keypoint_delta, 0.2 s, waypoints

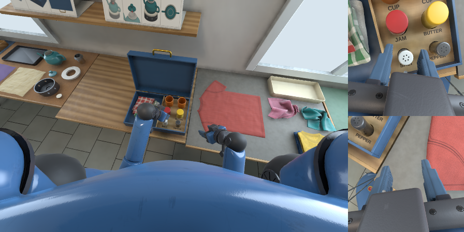R 172 651 243, -28 81 51, 88 0 47, 50. L -59 651 339, 25 89 39, 85 0 -53, 43. Base. Head 0 63. Camera 783, 0 89 45, 100 0 0

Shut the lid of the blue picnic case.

R500500500 L500500516 B485500500
